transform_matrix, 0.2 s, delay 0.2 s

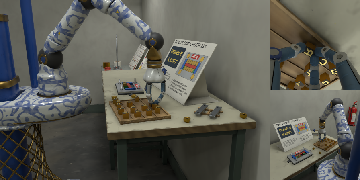R 505 -212 34, 0 1 -100, 33 -94 -1, 14, tips 0 -29 146, 6 4 146, -8 3 146. Base. Camera 291 -1189 359, 13 96 -26, 99 -14 -2
matrix: 0.944 0.331 -0.005 0.505 0.331 -0.944 0.009 -0.212 -0.002 -0.010 -1.000 0.034; gripper: 0.014; thumb: 0.000 -0.029 0.146; index: 0.006 0.004 0.146; middle: -0.008 0.003 0.146
base: 0.000 0.000 0.000

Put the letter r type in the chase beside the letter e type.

matrix: 0.925 0.380 -0.011 0.500 0.380 -0.925 0.002 -0.193 -0.009 -0.006 -1.000 0.077; gripper: 0.000; thumb: 0.000 -0.021 0.143; index: 0.004 -0.003 0.144; middle: -0.006 -0.002 0.144
